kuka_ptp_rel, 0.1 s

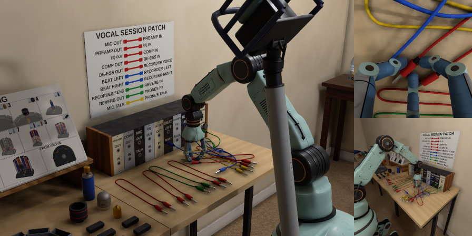R joints 5 24 95 1 50 -162, 498 -49 15, 0 -1 -100, -91 41 0, 22, tips 0 -19 147, 17 10 146, -16 10 146. Torso joints 131. Base. Camera -597 1187 782, 65 -68 -33, -72 -69 0

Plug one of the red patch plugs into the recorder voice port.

GRIP(13.0)
